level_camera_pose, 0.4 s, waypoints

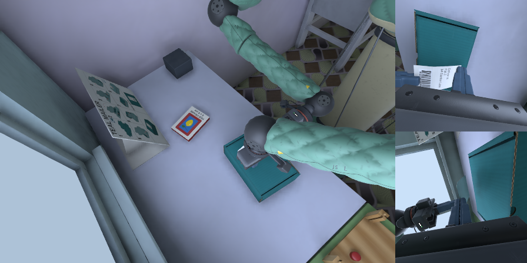R 167 683 336, -84 24 -48, 21 97 12, 0. L 103 675 248, 1 100 0, -87 1 -50, 0. Base. Camera 839, -11 87 49, 99 12 0
R542671334416524452521597512000 L526669312501600500413501450000 B500500500

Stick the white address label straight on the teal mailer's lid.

R543677334 L525671315
